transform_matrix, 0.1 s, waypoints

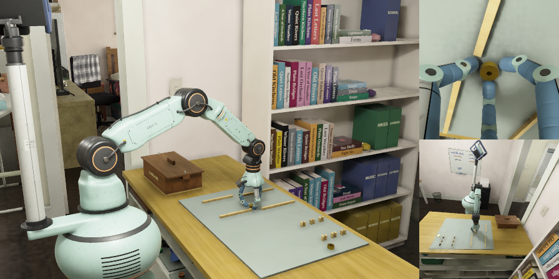R 56 -625 826, 0 0 -100, 99 -16 0, 31, tips 0 -24 147, 20 11 146, -20 11 147. Base. Camera -1361 248 1586, 87 -41 -28, -43 -90 -1
matrix: 0.161 0.987 -0.002 0.056 0.987 -0.161 -0.002 -0.625 -0.002 -0.002 -1.000 0.826; gripper: 0.031; thumb: 0.000 -0.024 0.147; index: 0.020 0.011 0.146; middle: -0.020 0.011 0.147
base: 0.000 0.000 0.000

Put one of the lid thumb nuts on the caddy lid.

matrix: 0.161 0.987 -0.002 0.055 0.987 -0.161 -0.003 -0.625 -0.003 -0.002 -1.000 0.824; thumb: 0.000 -0.025 0.147; index: 0.020 0.011 0.147
